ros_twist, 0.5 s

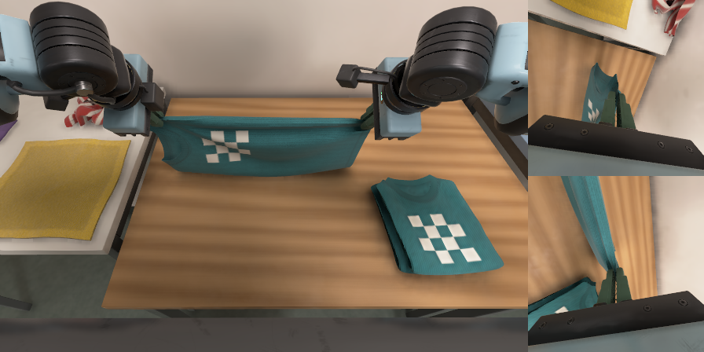R 548 -196 185, 50 1 -87, 87 0 50, 4. L 555 203 186, 49 1 -87, 87 -1 49, 5. Base. Head 0 54. Camera 182 0 513, 59 0 -81, 0 -100 0

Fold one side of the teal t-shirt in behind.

right_twist: {linear: {x: -0.072, y: 0.003, z: -0.078}, angular: {x: 0.00, y: -0.03, z: 0.00}}
right_gripper: {position: 0.006}
left_twist: {linear: {x: -0.072, y: 0.004, z: -0.076}, angular: {x: 0.00, y: -0.04, z: 0.00}}
left_gripper: {position: 0.007}
cmd_vel: {linear: {x: 0.000, y: 0.000}, angular: {z: 0.000}}
head: {pan: 0.00, tilt: 0.00}
